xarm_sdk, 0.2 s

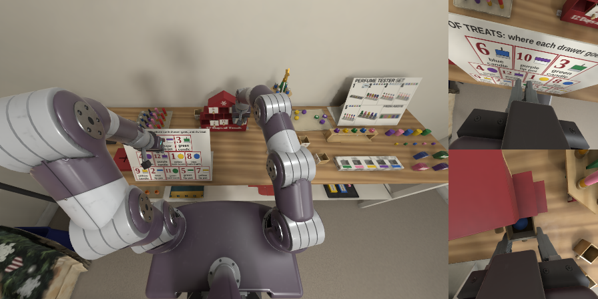R 631 -87 149, 26 0 -97, 2 -100 0, 52. L 377 289 228, 33 0 -94, 0 -100 0, 10. Base. Head 0 57. Camera 12 1 791, 54 0 -84, 0 -100 0
right.set_servo_cartesian([631.2, -87.4, 148.7, 179.9, -15.1, 0.9])
right.set_gripper_position(467)
left.set_servo_cartesian([376.6, 288.6, 227.6, 179.7, -19.4, 0.4])
left.set_gripper_position(91)
base.move(0.0, 0.0, 0.0)
head.move(-0.1, 57.0)

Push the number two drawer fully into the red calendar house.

right.set_servo_cartesian([641.7, -87.7, 149.6, 179.9, -15.7, 0.9])
right.set_gripper_position(377)
left.set_servo_cartesian([377.2, 288.6, 227.4, 179.7, -19.3, 0.3])
base.move(0.0, 0.1, 0.0)
